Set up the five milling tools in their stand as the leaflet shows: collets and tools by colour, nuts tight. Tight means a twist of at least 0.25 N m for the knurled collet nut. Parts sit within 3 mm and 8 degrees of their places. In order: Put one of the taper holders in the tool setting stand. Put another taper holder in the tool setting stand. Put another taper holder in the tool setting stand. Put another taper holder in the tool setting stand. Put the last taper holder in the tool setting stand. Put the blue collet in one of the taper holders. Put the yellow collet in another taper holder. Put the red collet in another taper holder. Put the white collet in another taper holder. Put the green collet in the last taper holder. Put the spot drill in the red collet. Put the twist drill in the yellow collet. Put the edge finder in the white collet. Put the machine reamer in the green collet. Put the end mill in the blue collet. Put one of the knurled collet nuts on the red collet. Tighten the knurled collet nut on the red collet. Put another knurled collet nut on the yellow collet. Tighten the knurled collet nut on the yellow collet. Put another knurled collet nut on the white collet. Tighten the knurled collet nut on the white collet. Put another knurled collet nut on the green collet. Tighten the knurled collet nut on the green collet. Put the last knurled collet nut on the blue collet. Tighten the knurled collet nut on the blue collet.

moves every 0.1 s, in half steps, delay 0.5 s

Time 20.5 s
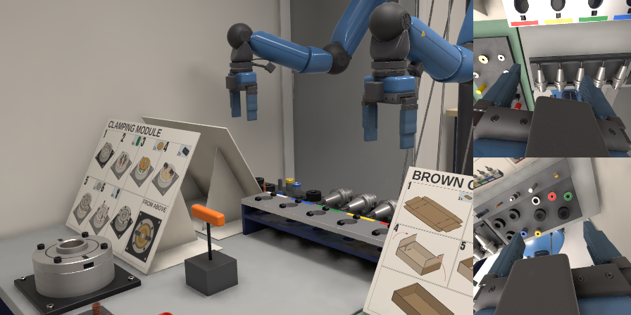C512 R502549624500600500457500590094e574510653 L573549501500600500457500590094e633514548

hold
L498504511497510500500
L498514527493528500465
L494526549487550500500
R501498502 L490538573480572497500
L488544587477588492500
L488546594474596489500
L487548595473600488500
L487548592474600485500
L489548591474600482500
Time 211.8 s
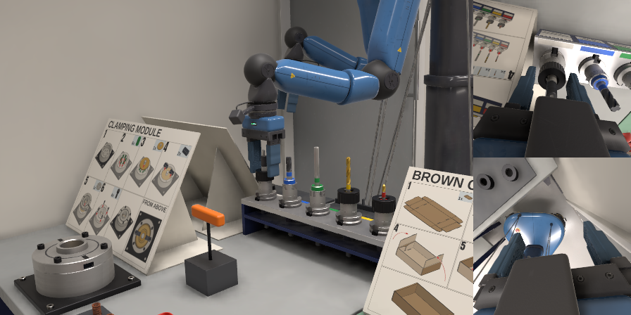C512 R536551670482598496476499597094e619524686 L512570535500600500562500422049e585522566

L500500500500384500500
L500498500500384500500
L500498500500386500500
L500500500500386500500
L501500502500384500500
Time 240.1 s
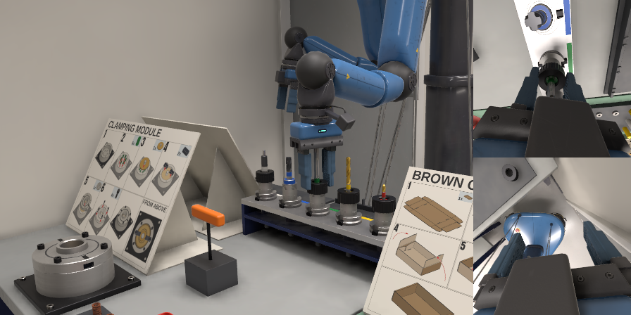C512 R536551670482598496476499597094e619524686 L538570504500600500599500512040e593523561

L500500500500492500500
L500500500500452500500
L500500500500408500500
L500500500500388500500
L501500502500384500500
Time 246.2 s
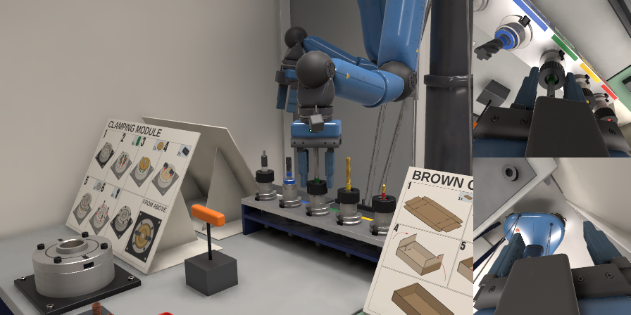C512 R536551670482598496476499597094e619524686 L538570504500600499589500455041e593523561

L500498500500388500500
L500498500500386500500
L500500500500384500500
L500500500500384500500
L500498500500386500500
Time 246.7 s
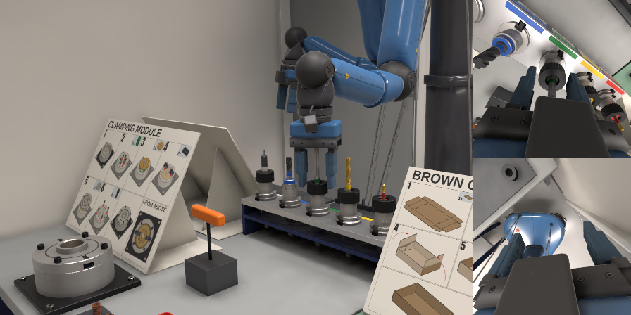C512 R536551671482598496476499597094e619524686 L538570504500600500597500476049e593523561

L500498500500386500500
L500500500500384500500
L500500500500384500500
L500500500500386500500
L500500500500386500500
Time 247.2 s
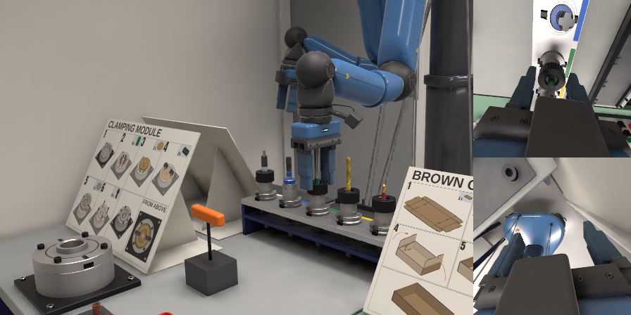C512 R536551670482598496476499597094e619524686 L538570504500600500565500576049e593523561

L501498502500384500500
L501498502500386500500
L500500500500386500500
L500500500500384500500
L500498500500384500500
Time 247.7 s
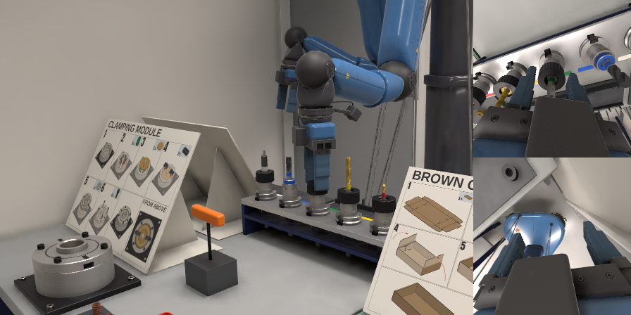C512 R536551670482598496476499597094e619524686 L538570504500600500451500587049e593523561

L500498500500386500500
L500500500500386500500
L500500500500384500500
L500500500500384500500
L500500500500394500460
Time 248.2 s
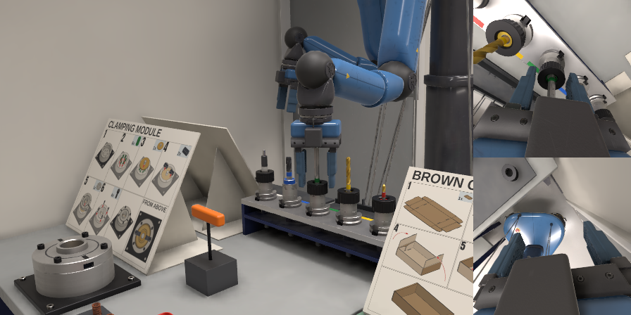C512 R536551670482598496476499597094e619524686 L538570504500600500400500506049e593523561

L500498500500436500460
L500498500498478501460
L500500500498496501460
L500500500500508500490
L500500500500550500490
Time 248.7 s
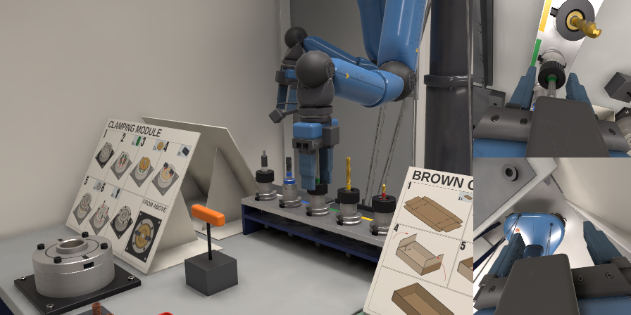C512 R536551670482598496476499597094e619524686 L538570504500600500450500414049e593523560

L500500500500594500490
L500500500498612501500
L500500500500614503500
L500500500500614500500
L500500500500616500500
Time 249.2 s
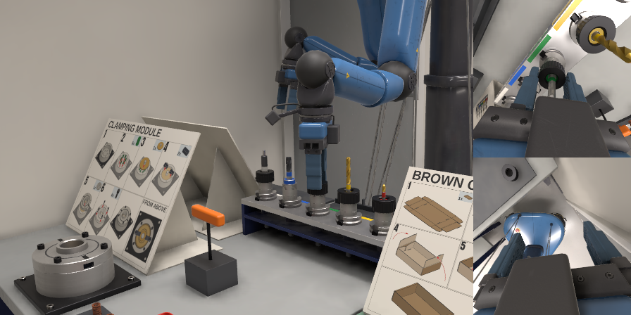C512 R536551670482598496476499597094e619524686 L538570504500600500452500412041e593523560

L500500500501616502500
L500500500501616502500
L499500498501614502500
L499500498501614502500
L497500500501616502500
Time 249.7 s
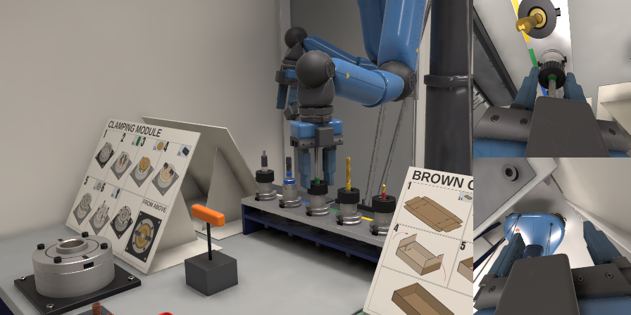C512 R536551670482598496476499597094e619524686 L538570504501600500400501491041e593523561

L498500501500616500500
L498500501500616500500
L498500501501614502500
L498500501501614502500
L498500501500616500500
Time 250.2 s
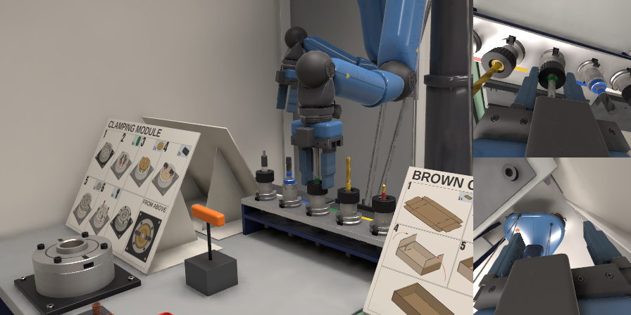C512 R536551671482598496476499597094e619524686 L538570504501600500448500585041e593523560

L498500501502616499500
L498500501502614499500
L500500503500616500500
L500500503500616500500
L500500503502616499500
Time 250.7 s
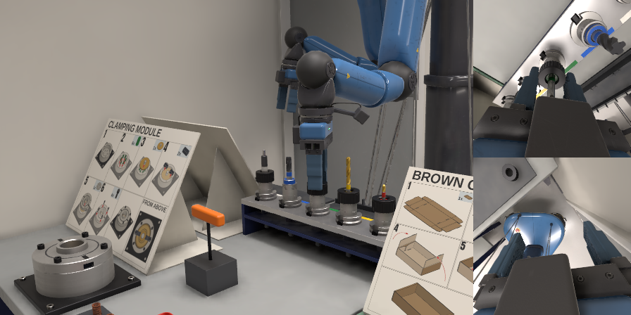C512 R536551670482598496476499597094e619524686 L538570504500600499553501585041e593523561

L500500503502606499500
L501500502500566500500
hold
hold
hold
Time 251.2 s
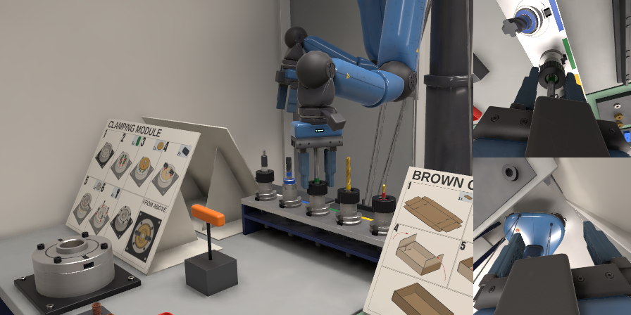C512 R536551670482598496476499597094e619524686 L538570504500600499598500479041e593523561

L501500502500500500510
L501500502500500500508
hold
hold
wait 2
L500500500500474500500
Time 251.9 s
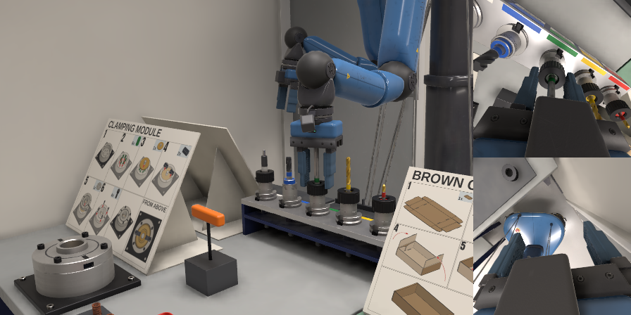C512 R536551670482598496476499597094e619524686 L538570504499600500587500451041e593523561

L500500500500428500500
L500498500500396500500
L500498500500386500500
L500500500500384500500
L500500500500384500500
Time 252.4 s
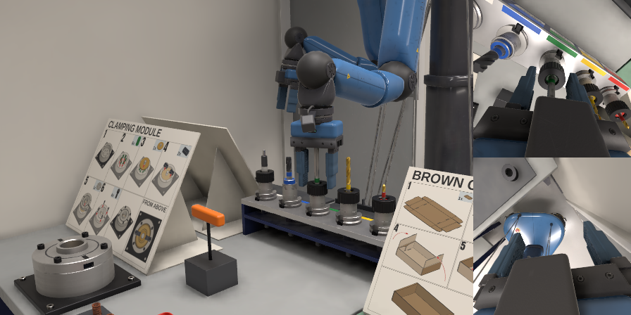C512 R536551671482598496476499597094e619524686 L538570504500600500589500454049e593523561

L500498500500386500500
L500498500500386500500
L500500500500384500500
L500500500500384500500
L500500500501386502500
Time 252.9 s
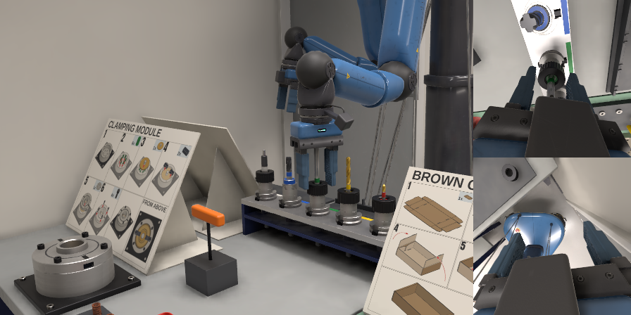C512 R536551670482598496476499597094e619524686 L538570504500600499586500551049e593523561

L500498500501386502500
L500498500500386500500
L500500500500384500500
L501500502500384500500
L501500502500386500500
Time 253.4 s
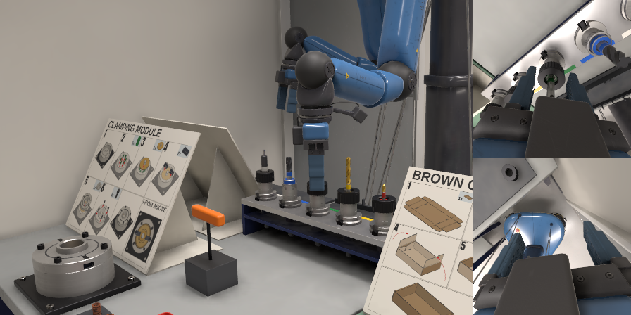C512 R536551670482598496476499597094e619524686 L538570504500600500493500600049e593523561

L500498500500386500500
L500498500500386500500
L500500500501384502500
L500500500501384502500
L500500500500386500500
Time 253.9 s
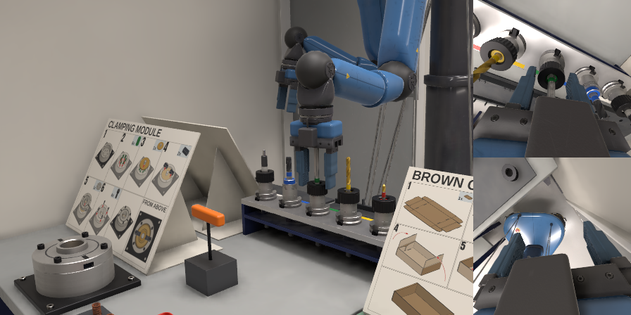C512 R536551670482598496476499597094e619524686 L538570504500600500404500528049e593523561

L500498500500386500500
L500498500500412500460
L500500500500458500460
L500500500500490500460
hold
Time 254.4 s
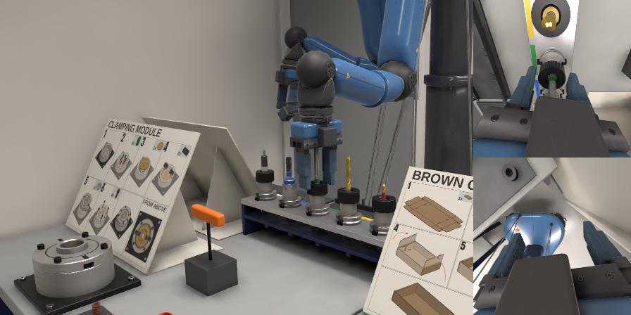C512 R536551670482598496476499597094e619524686 L538570504500600500425500434049e593523561

L500500500500500500460
L500500500500500500490
L500500500500526500490
L500500500500570500490
L500500500500598500500
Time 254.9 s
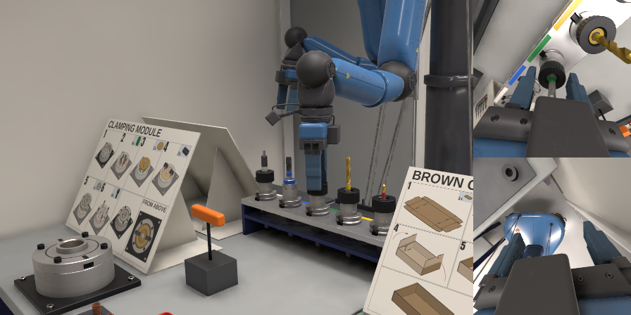C512 R536551670482598496476499597094e619524686 L538570504500600500467500406040e593523561

L500500500500608500500
L500500500500608500500
L500500500500608500500
L500500500500608500500
L500500500500608500500
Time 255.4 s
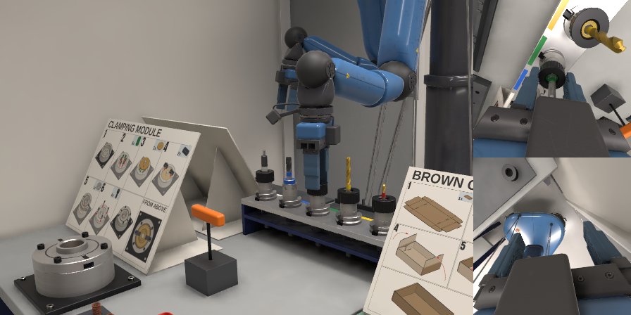C512 R536551670482598496476499597094e619524686 L538570504500600500436500423040e593523560

L500500500500610500500
L500500500500608500500
L500500500500608500500
L500500500500608500500
L498500501500608500500
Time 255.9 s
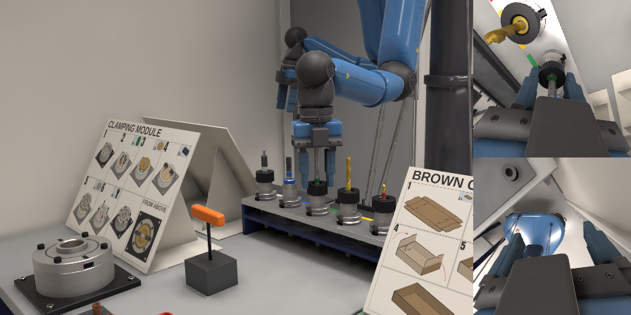C512 R536551670482598496476499597094e619524686 L538570504500600500401500516040e593523561

L498500501500610500500
L498500501500608500500
L498500501500608500500
L498500501500610500500
L498500501500608500500
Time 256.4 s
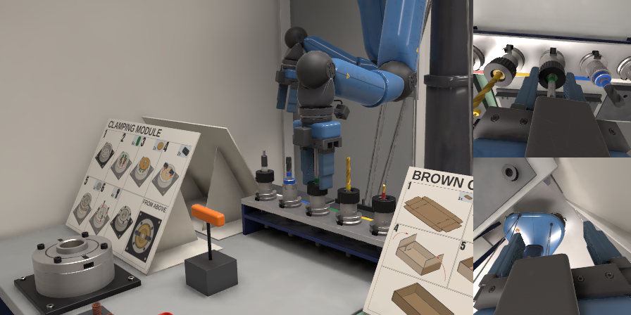C512 R536551670482598496476499597094e619524686 L538570504500600500464500593040e593523561

L498500501500608500500
L498500501500610500500
L500500503500610500500
L500500503500612500500
L500500500500586500500
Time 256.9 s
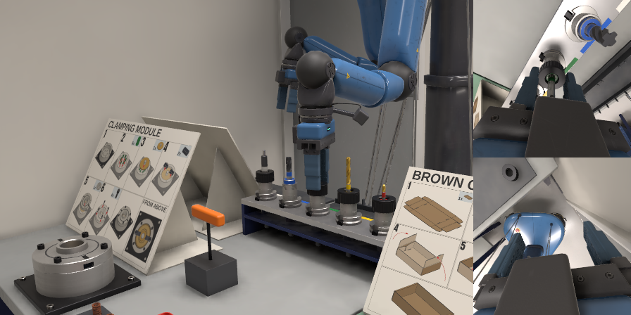C512 R536551670482598496476499597094e619524686 L538570504500600500571500571040e593523561

L499500498500542500490
L499500498500514500490
L500500500500504500490
hold
hold
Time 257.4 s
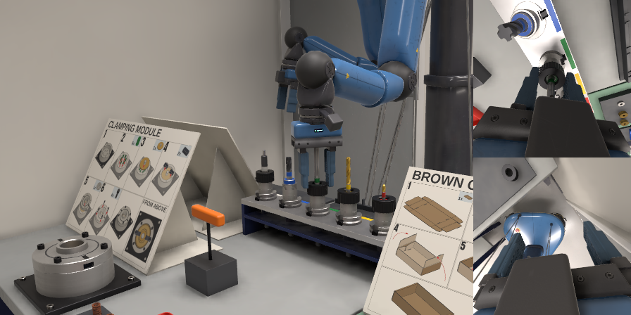C512 R536551671482598496476499597094e619524686 L538570504500600500599500488041e593523561

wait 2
L500500500500502500510
L500500500500502500508
hold
L500500500
L500490500
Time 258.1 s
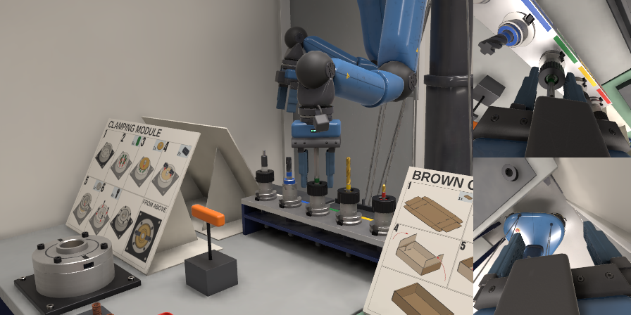C512 R536551670482598496476499597094e619524686 L538570504500600500598500478041e593523561

L500470500
L505464516499496498500
L512476543496488498500
L523486570494480495500
L531488594491476494503
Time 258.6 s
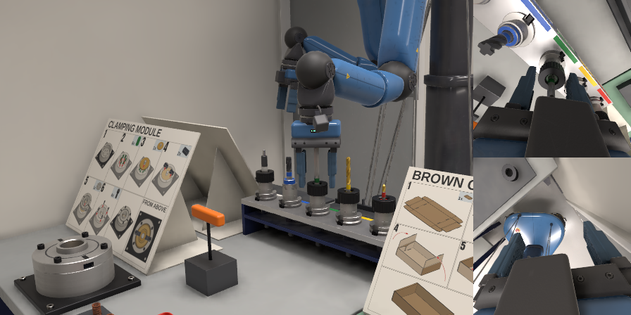C512 R536551670482598496476499597094e619524686 L538570504500600500597500477049e593523561

L530490610489472496500
L525494616490470497500
L508506614494474499500
L484520612497478500500
L463530608503484500500
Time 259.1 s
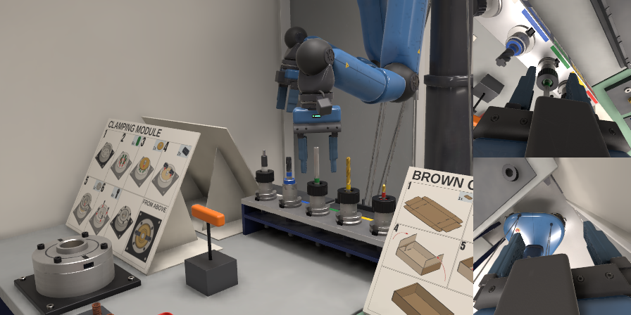C512 R536551670482598496476499597094e619524686 L541563516503600496599497488049e601525570

L451538604506490501500
L445542604506492501500
L448540604506492498500
L452536609506492501500
L457532612504490502500
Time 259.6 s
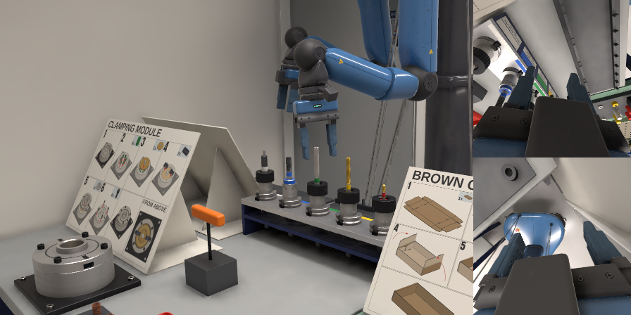C512 R536551671482598496476499597094e619524686 L543565547506599489599495513052e613525577

L460528613502486503500
L461524614501482504500
L461524614502478506500
L459526616506474508500
L459528616508470507500
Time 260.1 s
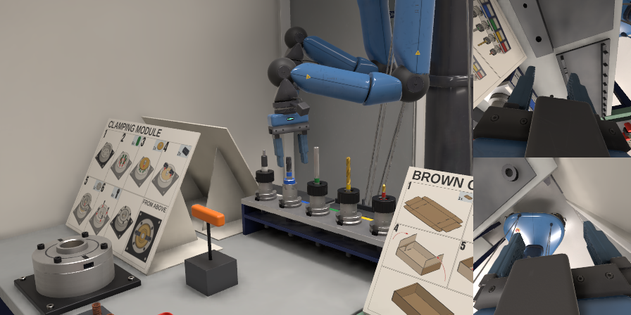C512 R536551670482598496476499597094e619524686 L530575576507599493598494521052e603525576

L459526616508468507500
L461524612506468505500
L467520602505468504500
L475514584505472504500
L483508558502482503500
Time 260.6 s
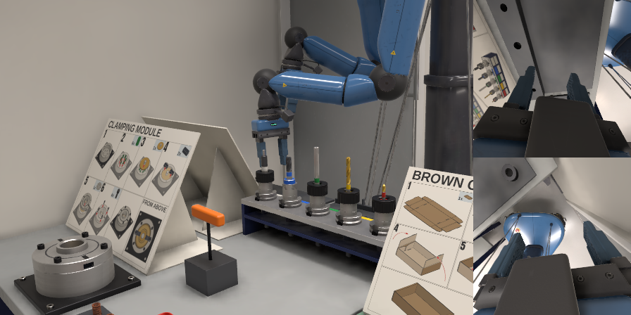C512 R536551670482598496476499597094e619524686 L519583608504600495591499541052e590523583

L490502533501490502500
L495500514
hold
hold
hold
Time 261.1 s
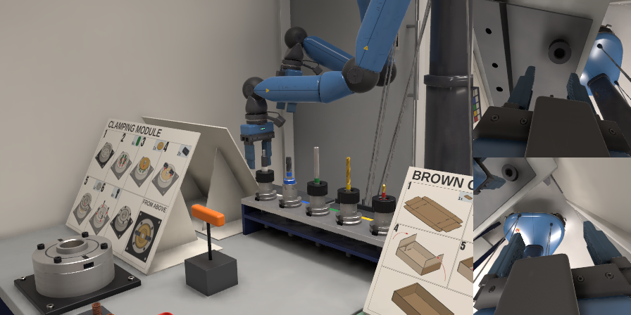C512 R536551671482598496476499597094e619524686 L511589634501600499577500564052e578518594

L502514499
L502530499
L502542499501498502500
L500548500
L500540500500500500500
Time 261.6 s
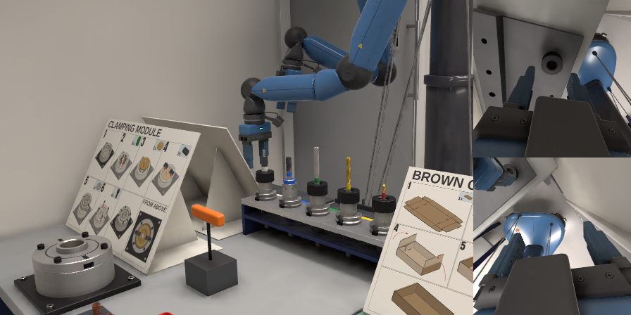C512 R536551670482598496476499597094e619524686 L510589637500600499575500566052e577518595

L500526500500500500460
L500512500500500500460
L502504499500500500460
hold
L500500500500500500460
